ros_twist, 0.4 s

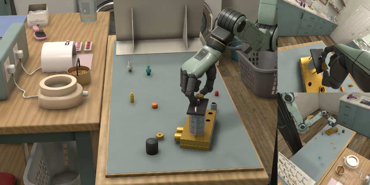R 503 260 142, 3 0 -100, 98 18 3, 11, tips 9 34 128, 36 74 131, 8 54 90, -13 50 79. Base. Camera 1059 1447 808, -26 -86 -44, -95 31 -3

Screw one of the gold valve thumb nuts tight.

twist: {linear: {x: 0.000, y: 0.000, z: 0.000}, angular: {x: 0.00, y: 0.00, z: 0.00}}
gripper: {position: 0.000}
thumb: {thumb_x: 0.023, thumb_y: 0.023, thumb_z: -0.002}
index: {index_x: -0.014, index_y: -0.023, index_z: -0.007}
middle: {middle_x: 0.000, middle_y: 0.000, middle_z: 0.000}
ring: {ring_x: 0.000, ring_y: 0.000, ring_z: 0.000}
cmd_vel: {linear: {x: 0.000, y: 0.000}, angular: {z: 0.000}}
